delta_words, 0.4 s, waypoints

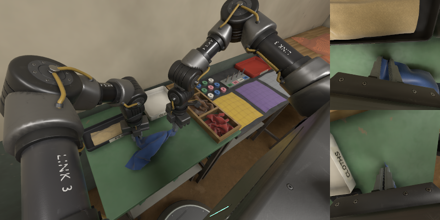R 74 558 402, 0 100 0, 55 0 -84, 2. L -102 599 370, 0 100 0, 95 0 33, 20. Base. Camera 615, 3 74 67, 100 -5 0

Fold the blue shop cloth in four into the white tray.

R right 0 open 1 L tipaway 0 close 5
